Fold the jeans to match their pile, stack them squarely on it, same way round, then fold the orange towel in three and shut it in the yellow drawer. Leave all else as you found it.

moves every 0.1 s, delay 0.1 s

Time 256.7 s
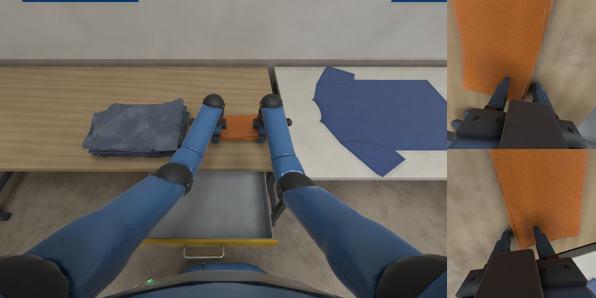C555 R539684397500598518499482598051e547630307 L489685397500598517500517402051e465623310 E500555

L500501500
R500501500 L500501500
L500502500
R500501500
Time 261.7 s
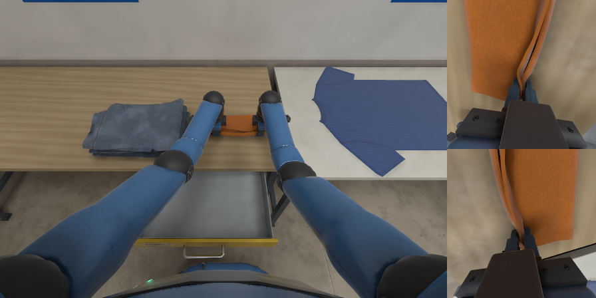C555 R539685403499598518499482598015e547625313 L489685402500598518501518402014e466616317 E500555

hold
hold
R501497502501500500500 L499497502500500501500
R501490504 L499490503501500501500
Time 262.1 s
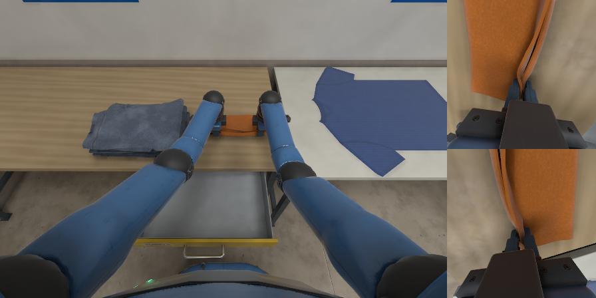C555 R539685403499598518499482598015e547625313 L489685402501598518501518402014e466615317 E500555

R500481505502500499496 L499481504502500501497
R500473504503500499500 L499474504503500500497
R500470501504500500500 L500470501503500500497
R500469499504500500497 L500469499504500500500
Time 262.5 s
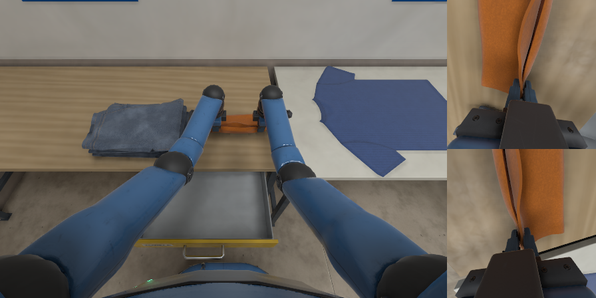C555 R539677403500598521499479598013e546625311 L489678403500598521500521402012e466617314 E500555

R499469497504500500506 L500468497504500501500
R498469495504500500500 L499469494504500501497
R498473492504500500500 L499472492504500500500
R498477489504500500500 L498477490504500500500
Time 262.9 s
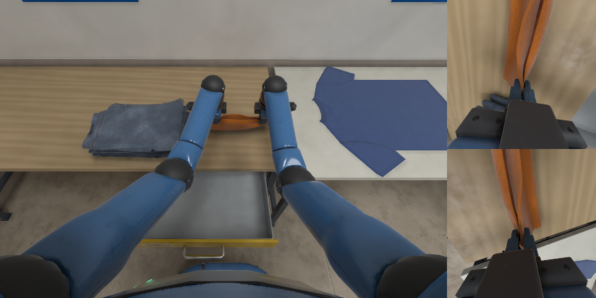C555 R539664403500596527499473596013e546627310 L489664402499596527500527404008e466621311 E500555

R496483486504500500500 L496483486504500500500
R494487483504500500500 L494488482504500500500
R492491478504500500500 L491491478504500500500
R489493474503500500500 L489492474504500500500
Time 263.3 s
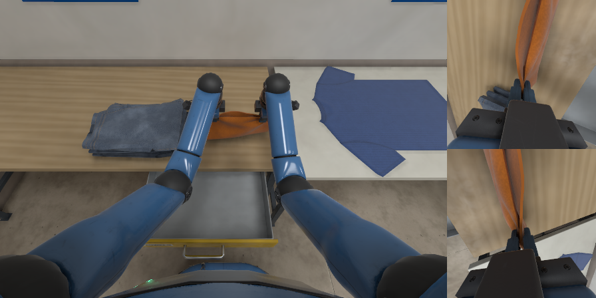C555 R537656397500594533499467594013e546632304 L487656396499595533500533405008e464628306 E500555

R487494471503500500500 L488494472503500500500
R487496471503500500500 L487496471503500500500
R488498472503500500500 L487498472503500500500
R488499474502500500500 L488500474502500500500
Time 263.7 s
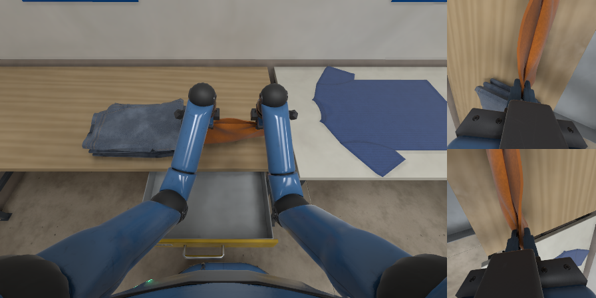C555 R532653383500592539499461592013e544641292 L481653382500592538500538408008e460639293 E500555

R487500475502500500500 L487501475502500501500
R486501475 L487501476
R486502475501500500500 L486501475501500500500
R486502475502500500500 L486501475502500500500
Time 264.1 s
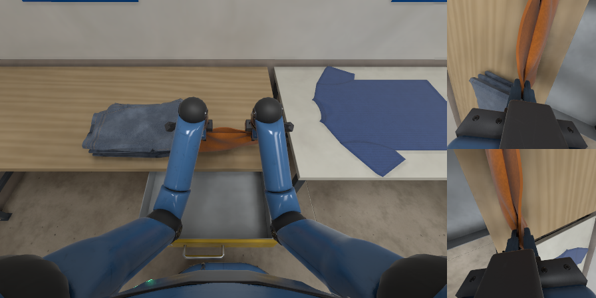C555 R526653372500591541500459591013e542646283 L476653371499591541500541409008e456645283 E500555

R486501475502500500500 L486501475502500500500
R487501475502500500500 L486501475502499500500
R487503475 L487503475
R487505475 L487505476
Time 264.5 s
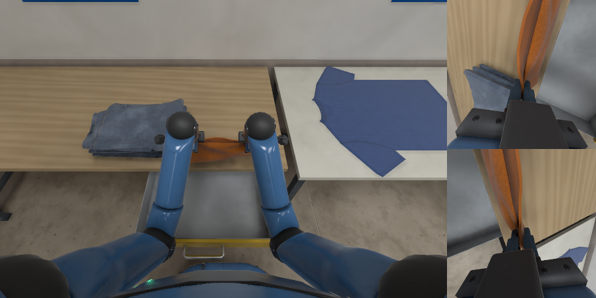C555 R521654362500590544499456590013e542649276 L470653362499590543500543410008e453649275 E500555

R487508476 L487507476
R488509477 L488509477
R491508481 L491508481
R494506486 L494506486
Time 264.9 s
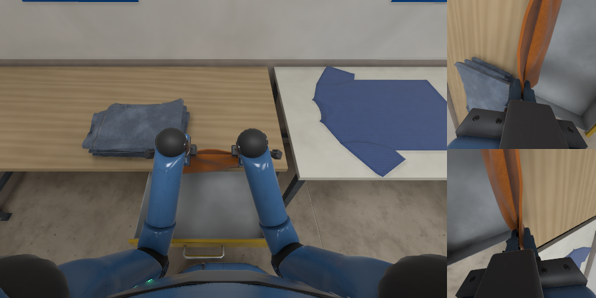C555 R515657350500590544499456590013e542652265 L464657350499590544501544410008e449653262 E500555

R497504493 L497503493
L499501498
hold
hold
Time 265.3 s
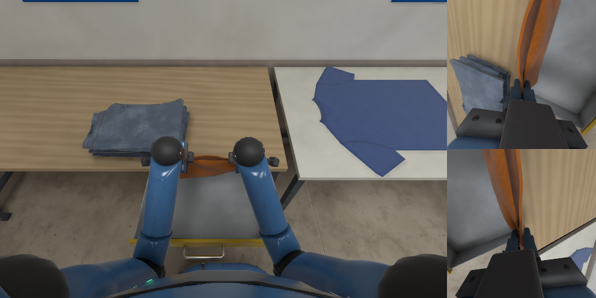C555 R513659348500590544500456590013e543652264 L463658347499590544501544410008e448653260 E500555

hold
hold
L500499500
L500499500
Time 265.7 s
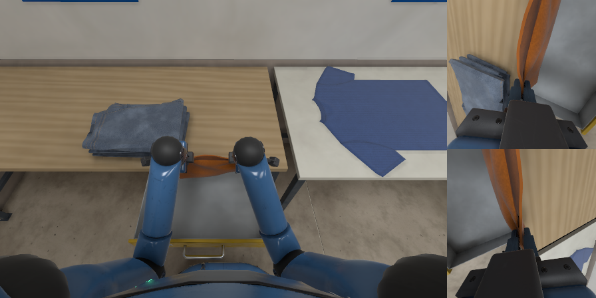C555 R513659348500590544499456590013e543652264 L463658347499590543501543410008e448653260 E500555

L500499500
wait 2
R498500494 L499501495
R497501490 L498502490
R497504487 L497505488501501500500
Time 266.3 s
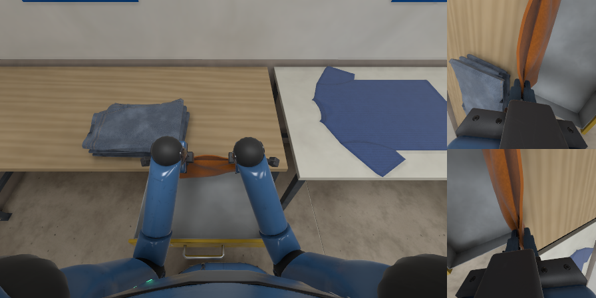C555 R513659347500590544500456590013e543652263 L463658346499590543501543410008e448654259 E500555

R496507487 L496508488
R496511492499500500500 L496512492499500500500
R497515497497500500500 L497515497498500500500
R498518499496500500500 L498518500497500500500
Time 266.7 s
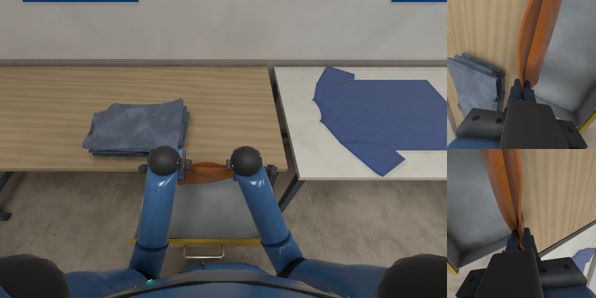C555 R511663342500590543499457590013e545653259 L461663342499590543500543410008e446655252 E500555

R499520500497500500500 L498520500497500500500
R499519500498500500500 L498519500498500500500
R499517500498500500500 L499517500498500500500
R499516503498500500500 L499516503498500500500
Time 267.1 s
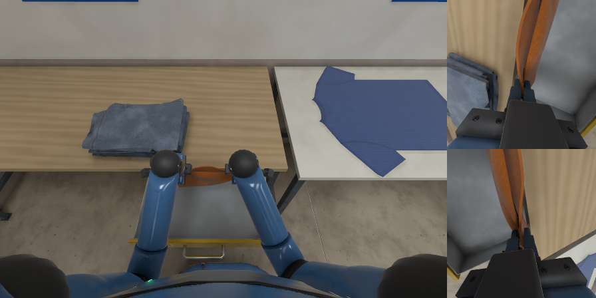C555 R511670342500592539499461592013e545654257 L461670342499592539500539408008e446655250 E500555

R499516506498500500500 L499516506498500500500
R499516509498500500500 L499516509498500500500
R500515510498500500500 L499515510498500500500
R500512509498500500500 L500512509
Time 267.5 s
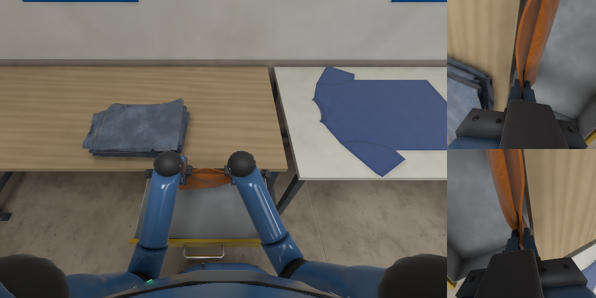C555 R510678345500593536499464593013e545654258 L460678344500593536500536407008e446655251 E500555

R500508506 L500508507499500500500
R500503503
hold
hold
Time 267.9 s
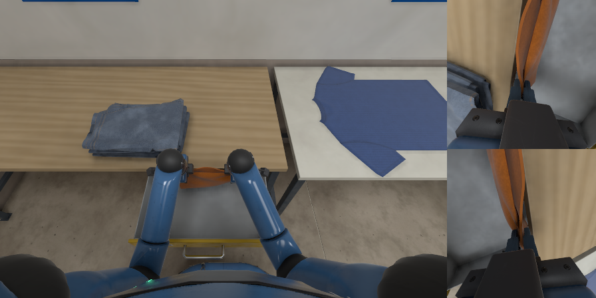C555 R510682347500594534499466594013e544653260 L460682347500594535500535406008e446654253 E500555

R500500499
L500500500
hold
hold
hold
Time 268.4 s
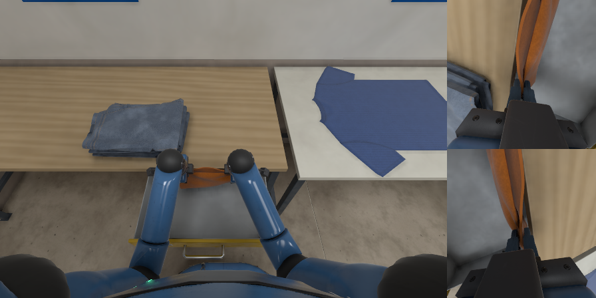C555 R510682347500594534499466594013e545653260 L460682347500594535500535406008e446654253 E500555

hold
hold
hold
hold
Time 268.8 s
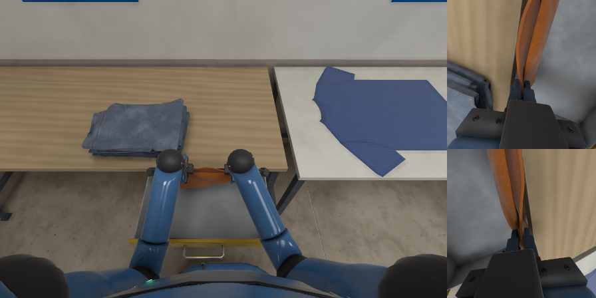C555 R510682347500594534499466594013e545653260 L460682347500594535500535406008e446654253 E500555

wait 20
R500503500 L500503499
R500507499 L500507499
R500510497 L500511497499500500500
R500512495500500501500 L500512495499499499500
R500511493499500501500 L500511492
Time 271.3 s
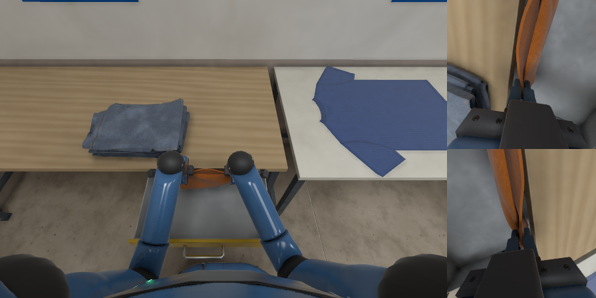C555 R510685347500594534499466594013e546654258 L460685346500594534500534406008e446655251 E500555

R500510490 L500510489499500500500
R500509487499500500500 L500509487
R500509486 L500509487499500500500
R500509486499500500500 L500509487
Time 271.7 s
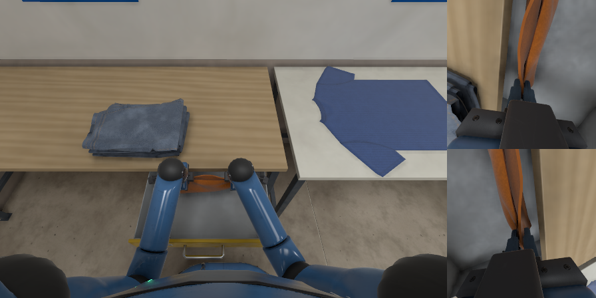C555 R510689343500594533500467594013e547654255 L460689343500594533501533406008e445655247 E500555

R500509488 L501509488499500500500
R500510488499500500500 L500510488498500500500
R500511488499500500500 L500511488
R500511489499500500500 L500511488499500500500
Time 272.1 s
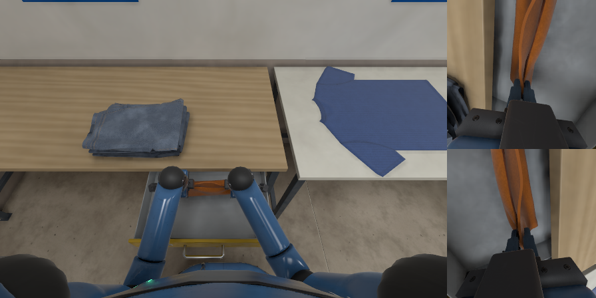C555 R510694337500595532500468595013e549655250 L460694337500595532501532405008e444655242 E500555

R500510489499500500500 L500510488499500500500
R500510488498500500500 L500510488
R500511488 L500511489498500500500
R500511489499500500500 L500511489
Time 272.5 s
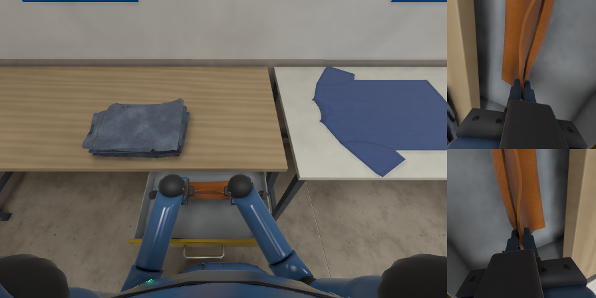C555 R510698332500595530500470595013e551655247 L460698332500595530501530405008e443655237 E500555

R501511489 L500511489
R501511489499500500500 L500511489499500500500
R500510489499500500500 L500511489
R500511489499500500500 L500511489499500500500
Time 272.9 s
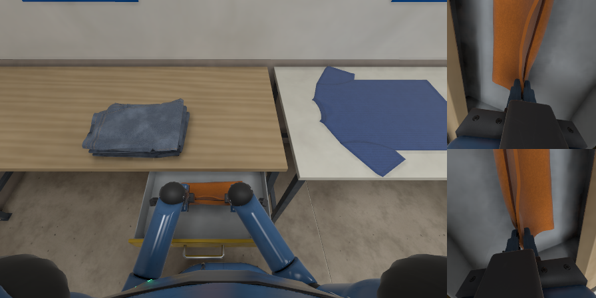C555 R510703327500596529500471596013e553655243 L460703327500596529501529404008e442654233 E500555

R500511489499500500500 L500511489498500500500
R500511489 L500511488
R500511489499500500500 L500510489499500500500
R500511489 L500511489499500500500
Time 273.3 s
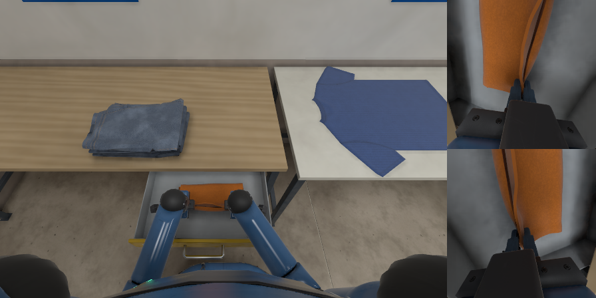C555 R510708322500596528499472596013e556655240 L460708322500596527501527404008e441653229 E500555

R500510490499500500500 L500511489
R500509491 L500509492499500500500
R500507493499500500500 L500507493
hold
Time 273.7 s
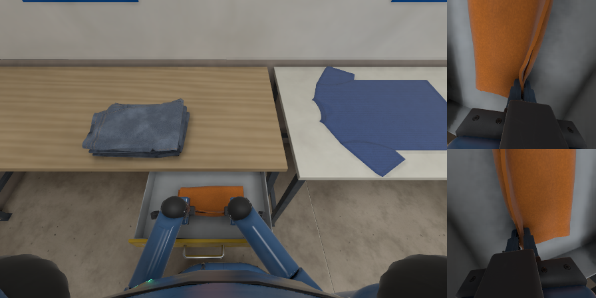C555 R510713318500596526500474596013e557655238 L460712318500596527501527404009e439653226 E500555

L499504498
hold
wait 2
R500500500499500500528 L499502499498500500532
R500498500 L499501498
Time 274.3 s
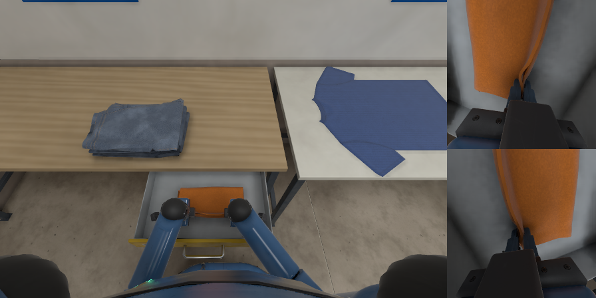C555 R510713318500596526500474596013e558654238 L460713318500596527500527404009e439653225 E500555

R500498498 L500500497
R500498497 L500498497
R500498496 L500498496
R500498495 L500498495
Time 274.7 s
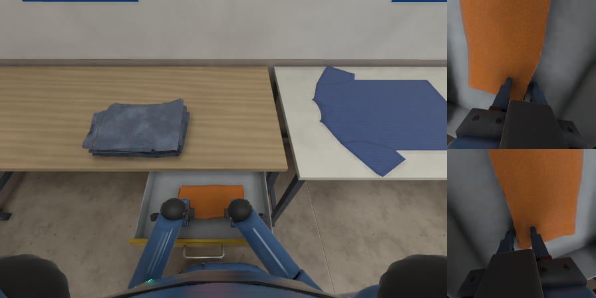C555 R510713316500597525500475597041e558654237 L460712316500597525500525403041e439653224 E500555

R500498496 L500498496
R500498497 L500499497
hold
hold
